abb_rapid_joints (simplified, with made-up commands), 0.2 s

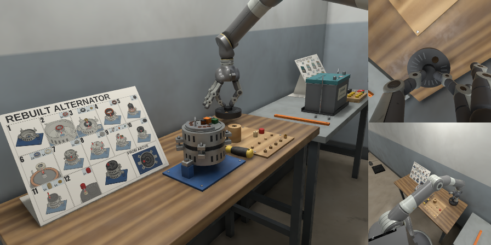R joints 72 65 -8 60 -8 64 -80, 239 -690 94, 1 0 -100, 95 -30 1, 15, tips 0 -20 176, 30 103 173, 0 19 179, -30 103 173. Torso joints 858. Base. Camera 900 428 433, -34 -88 -31, -92 38 -7
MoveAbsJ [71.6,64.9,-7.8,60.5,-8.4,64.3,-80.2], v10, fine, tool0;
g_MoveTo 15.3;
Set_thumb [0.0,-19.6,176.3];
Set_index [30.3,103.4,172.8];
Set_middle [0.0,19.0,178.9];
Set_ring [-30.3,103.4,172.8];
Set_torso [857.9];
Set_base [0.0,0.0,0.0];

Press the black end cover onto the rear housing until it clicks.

MoveAbsJ [67.8,59.7,-8.5,67.8,-7.6,62.3,-75.4], v300, fine, tool0;
g_MoveTo 0.3;
Set_thumb [0.0,-9.8,172.5];
Set_index [30.3,102.7,173.2];
Set_middle [0.0,1.5,172.1];
Set_ring [-30.3,102.7,173.2];
Set_base [0.1,0.0,0.0];
